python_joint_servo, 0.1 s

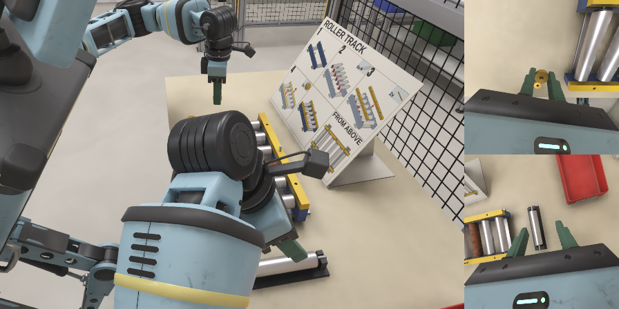R joints 115 44 -56 119 -112 102 58, 549 -203 176, 53 6 -85, 10 -99 0, 55. L joints 127 64 -82 110 -85 100 40, 481 337 86, -1 0 -100, -12 -99 0, 24. Torso joints 295. Base. Camera 425 -473 564, 10 76 -65, 99 -10 4
right.servo_j([2.009, 0.774, -0.971, 2.070, -1.961, 1.789, 1.009])
right.gripper.move(0.055)
left.servo_j([2.217, 1.117, -1.436, 1.928, -1.480, 1.738, 0.702])
left.gripper.move(0.024)
torso.move(0.295)
base.move(0.000, 0.000, 0.000)

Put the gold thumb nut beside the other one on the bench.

left.servo_j([2.130, 1.136, -1.461, 1.951, -1.552, 1.654, 0.559])
left.gripper.move(0.015)
